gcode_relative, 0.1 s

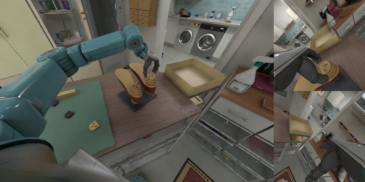R 420 -379 403, 0 0 -100, 100 0 0, 96, tips 15 -12 123, 21 106 124, 4 106 125. L 581 178 197, 0 0 -100, -92 39 0, 53, tips 16 -13 125, 24 -80 126, 6 -81 126. Base. Head 27 45. Camera 133 36 511, 64 32 -70, 45 -89 0

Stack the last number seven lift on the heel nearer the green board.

T2 G91 G1 X-19.2 Y10.0 Z3.3 A0.0 B0.0 C-4.0 S52.7
